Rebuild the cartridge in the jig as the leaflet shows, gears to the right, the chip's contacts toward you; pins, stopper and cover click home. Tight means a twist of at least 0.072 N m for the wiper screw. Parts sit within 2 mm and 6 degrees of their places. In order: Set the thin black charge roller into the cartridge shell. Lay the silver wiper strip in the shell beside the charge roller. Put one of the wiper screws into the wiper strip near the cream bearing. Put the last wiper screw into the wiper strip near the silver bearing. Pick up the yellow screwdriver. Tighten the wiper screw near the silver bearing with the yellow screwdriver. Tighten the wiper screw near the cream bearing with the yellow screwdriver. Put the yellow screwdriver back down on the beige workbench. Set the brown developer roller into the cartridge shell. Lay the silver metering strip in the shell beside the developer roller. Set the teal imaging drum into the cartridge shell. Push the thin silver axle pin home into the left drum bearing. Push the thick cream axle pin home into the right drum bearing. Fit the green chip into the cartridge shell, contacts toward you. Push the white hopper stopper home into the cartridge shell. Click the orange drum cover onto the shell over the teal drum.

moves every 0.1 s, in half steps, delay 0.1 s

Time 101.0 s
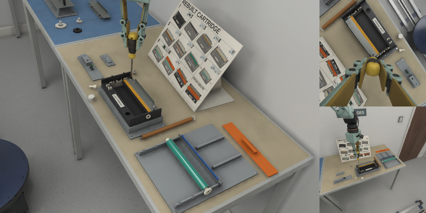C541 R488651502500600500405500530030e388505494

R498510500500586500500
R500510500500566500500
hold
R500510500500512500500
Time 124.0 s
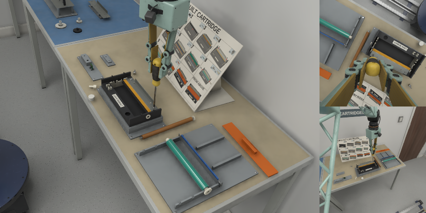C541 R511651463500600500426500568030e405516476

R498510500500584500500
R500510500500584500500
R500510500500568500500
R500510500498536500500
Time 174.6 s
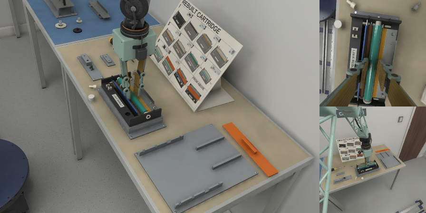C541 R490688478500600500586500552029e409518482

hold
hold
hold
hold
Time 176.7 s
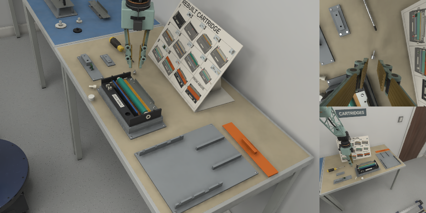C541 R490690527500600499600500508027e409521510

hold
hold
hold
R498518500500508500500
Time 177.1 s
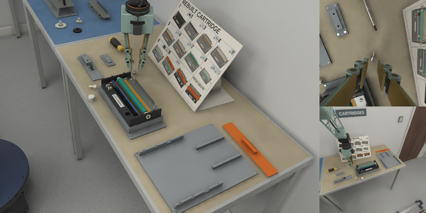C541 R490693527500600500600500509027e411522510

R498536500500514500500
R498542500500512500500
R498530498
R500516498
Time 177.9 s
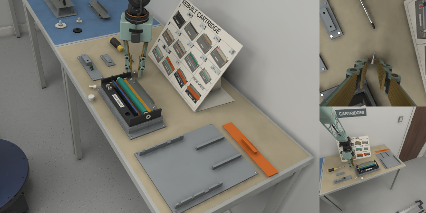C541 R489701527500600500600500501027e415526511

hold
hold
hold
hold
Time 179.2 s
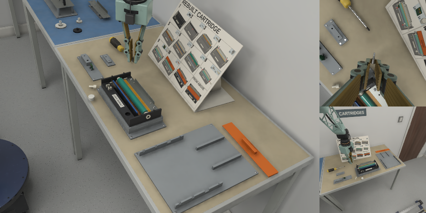C541 R487682525501600500596499471013e404516508

R477486485500582502500
R479494485500582502500
R479496485500580502500
R479496485500580502500
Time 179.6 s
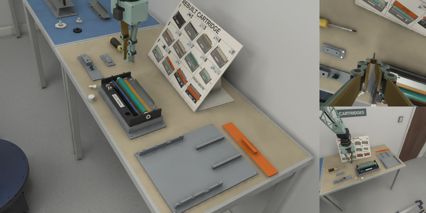C541 R482679522501600500562500421013e399512506

R477500485500582502500
R477500485500582502500
R477500485500580502500
R477502485500580502500
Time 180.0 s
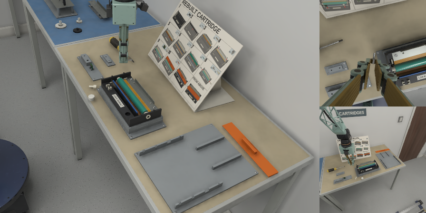C541 R477679519500600500505500400013e396510504

R477504485500582500500
R479508485498582500500
R479512485498580502500
R479522485500578502500
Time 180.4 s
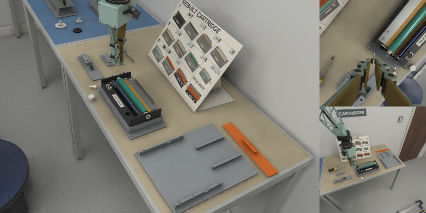C541 R472680516500600500447500415013e393508502

R479532485500572500500
R486540491500550500500
R495540497500524500500
R498526500
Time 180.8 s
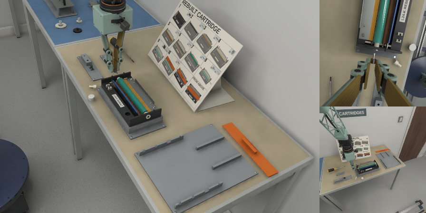C541 R469687513500600500415500447013e396510502

R500508500500502500500
hold
hold
R504498493
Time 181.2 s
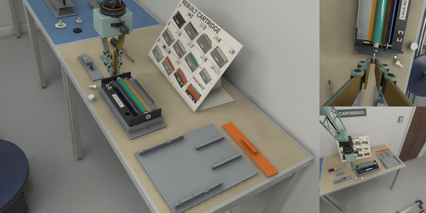C541 R469689513500600500414500448013e398511502

R509498486
R512500480
R512500480
R510500482
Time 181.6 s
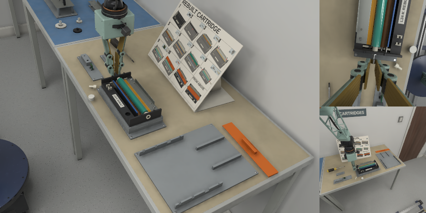C541 R471689510499600500414499448013e399512500

R509500486498500498500
R509500486
R510500484
R509500488
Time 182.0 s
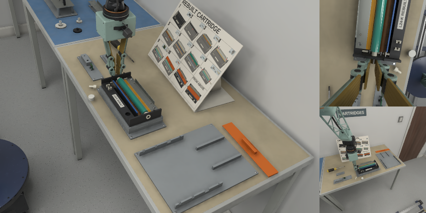C541 R472689508499600501414500448013e400512499

hold
hold
R503500497
R500500500497500497511
R500500500
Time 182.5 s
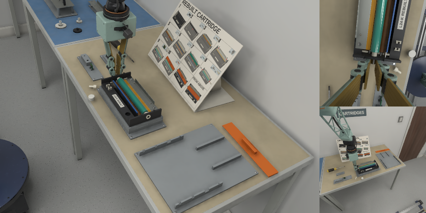C541 R472689508499600501414500448013e400512498

hold
hold
hold
hold
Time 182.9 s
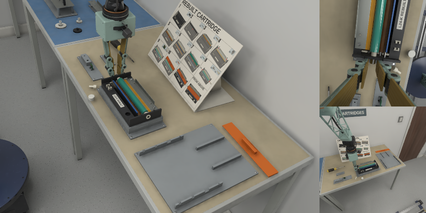C541 R472689508500600500414500448024e399512499

R500478502
R497458503500498500500
R482448500500480500500
R471458494500460500503
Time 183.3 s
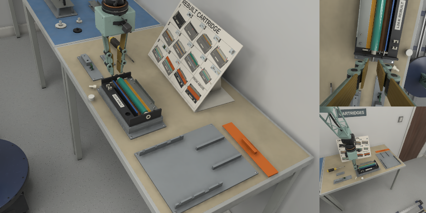C541 R471683508500600500416500446024e396510499

R455472488500444500500
R450488485500432500500
R447500482500426502500
R447504482500426502500
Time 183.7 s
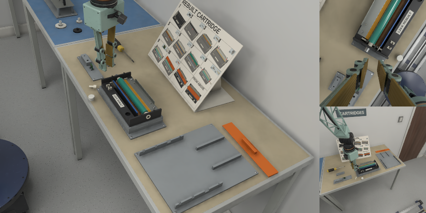C541 R462678505501600500447501415027e386504497

R448518483500428502500
R450530483500434502500
R464544488498452502500
R479550493498472502500
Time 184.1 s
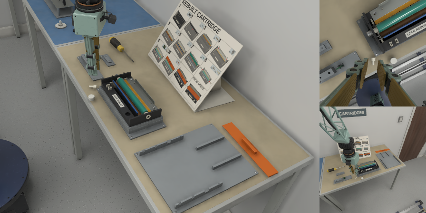C541 R451683502501600501495501400027e382502495

R490550498500486502500
R496542499
R500522500
R500506500
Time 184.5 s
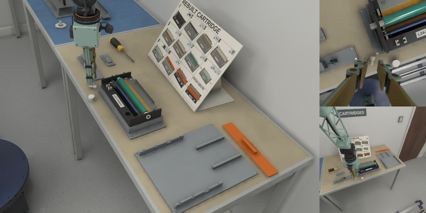C541 R449693501500600500505500400027e390506495

hold
hold
R502520502500500500497
R502538502
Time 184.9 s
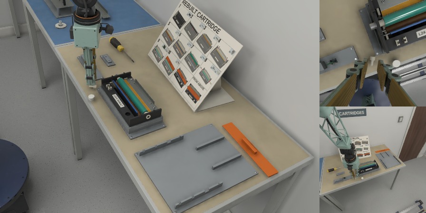C541 R449693501500600500504500400027e390506495

R502542502
R498528502
R500516500
hold
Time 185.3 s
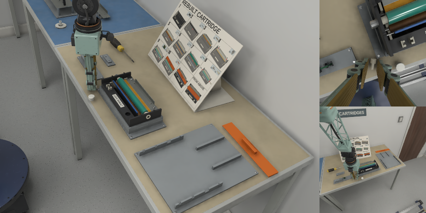C541 R449701502500600500504500400024e397510496

R500498500
hold
R500500500500500500487
hold
hold
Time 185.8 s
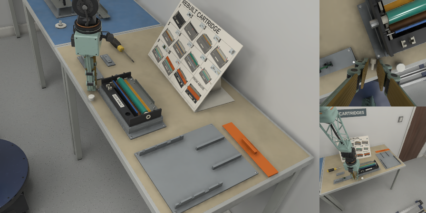C541 R449701502500600500504500400024e397511496

hold
hold
R500500500500500500496
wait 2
R495490505
R488484510500506500500
R485486511498528500500
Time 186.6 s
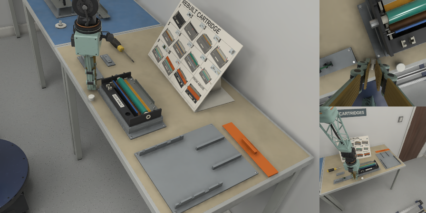C541 R449701502500600500504500400013e397510496

R488496510500550500500
R490502506500560502500
R493504503502558500500
R495510503502540500500
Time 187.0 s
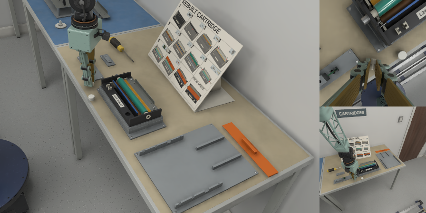C541 R446699504500600500473500404013e394508498

R498512502502522500500
R500510500
hold
R500500500
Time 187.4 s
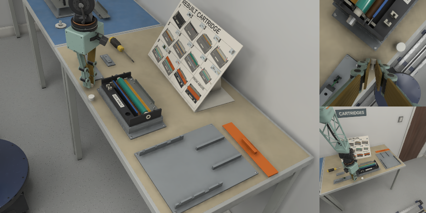C541 R446701504500600500454500411013e396510498

R500500500498500500500
hold
hold
R500500500500500500510
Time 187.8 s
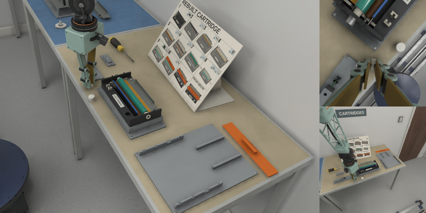C541 R446701504500600500454500411013e396510498

hold
hold
hold
hold
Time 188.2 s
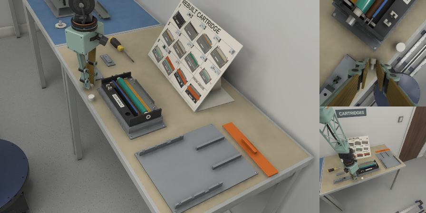C541 R446701504500600500454500411024e396510498

hold
R500480500
R504460499500500500503
R517458489
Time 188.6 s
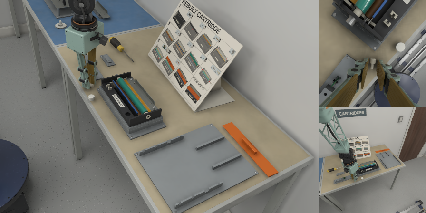C541 R446700504500600500454500411024e394509498

R530472482
R526486485
hold
hold
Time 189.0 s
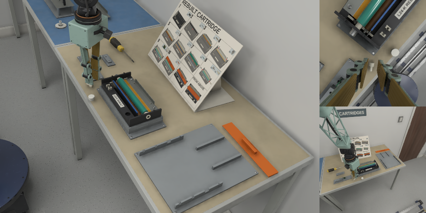C541 R450693501500600500454500411027e391506496

hold
hold
hold
R502520500
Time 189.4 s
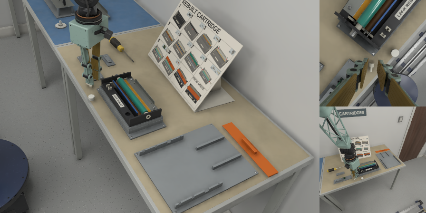C541 R450693501500600500454500411027e391506496

R503538503
R503542503
R500528502
R500514500
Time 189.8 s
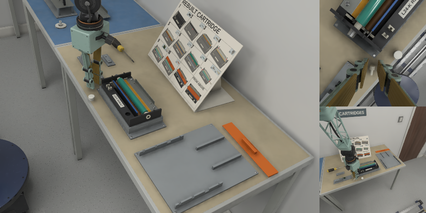C541 R450699502500600500454500411027e396510497

hold
R498500500
R500502500500502500473
hold
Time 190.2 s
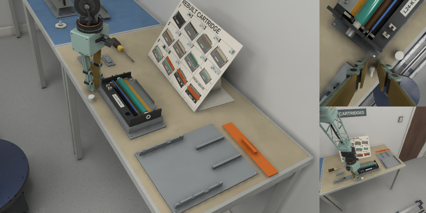C541 R451701502500600500454500411027e398511497

R500500500500500500500
hold
hold
hold
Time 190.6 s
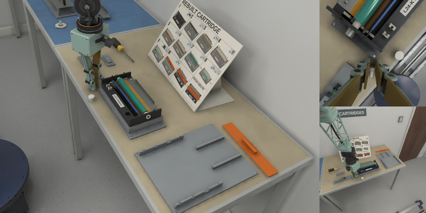C541 R451701502500600500454500411013e398511497

hold
hold
R500474500
R500446498
R503418497
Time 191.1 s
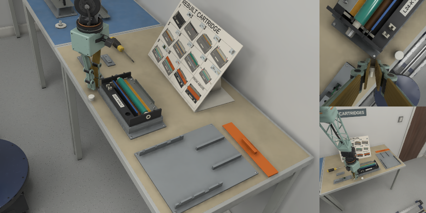C541 R451700502500600500454500411013e396510497

R512412490500502500500
R534422466500510502500
R560446441500516502500
R580474421502520502500
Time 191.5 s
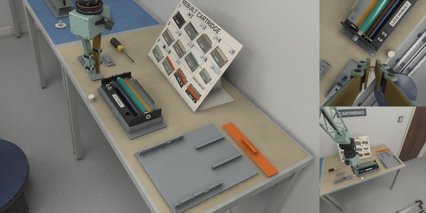C541 R453682499501600500451500413013e383502494

R588492413500522500500
R594504408497524497500
R591504409497524497500
R591502409497524497500
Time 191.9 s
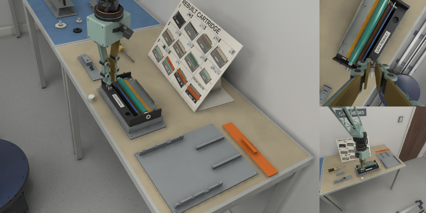C541 R471678481499600502438500421013e392507484

R591502409497524497500
R593502410495524497500
R591504409495524495500
R591506409497522495500
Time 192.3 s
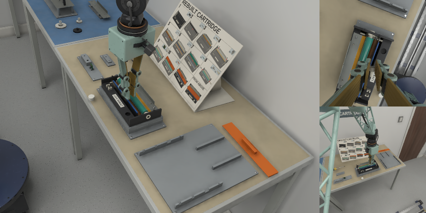C541 R491678463498600501425500434013e404516474

R586510414497522495500
R570528431497518497500
R549546451497512495500
R526552473497506495500
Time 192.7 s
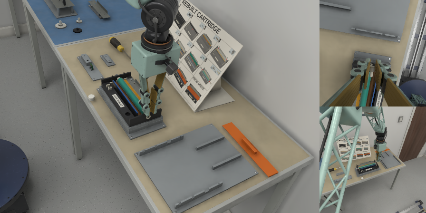C541 R508680446498600502416499446013e416527465

R509544488
R503526497
R500512500
hold
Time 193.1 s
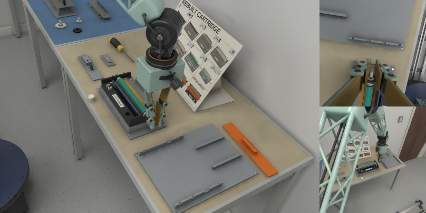C541 R511689442500600500415500448013e421532463

R500500500
R500500500
R496500507
R493500515
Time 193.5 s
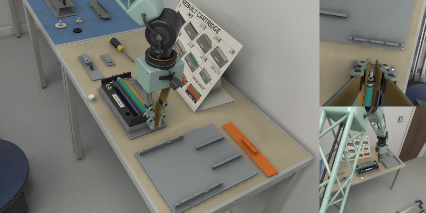C541 R511689442500600500415500448013e421531463

R490500518
R490500518
R490500516
R491500514
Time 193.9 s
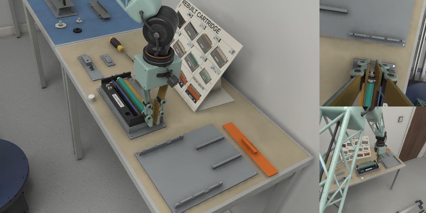C541 R510689446500600500415500448013e420530465

R491500514
R488500516
hold
hold
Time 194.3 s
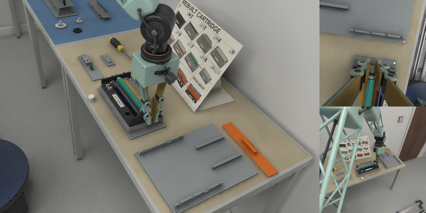C541 R508689447501600499414500448013e419528466

R497502503
R500500498502500502510
hold
hold
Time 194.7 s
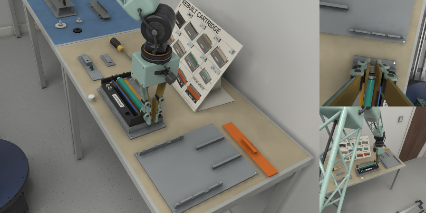C541 R508689448501600499415500448013e419529466

hold
hold
hold
hold
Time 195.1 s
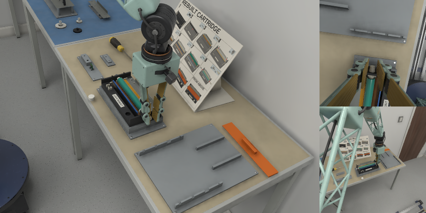C541 R508689448500600499415500448023e419529466

hold
R501476496
R500452498500498500500
R486446517500478500500
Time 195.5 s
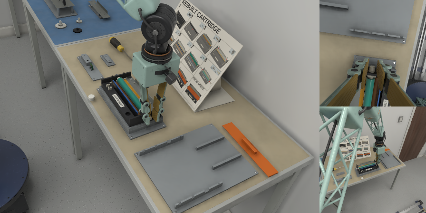C541 R509688447500600500415500448023e418528466

R469460540500454500491
R454478562500436502500
R446490572500424502500
R445500576500420502500
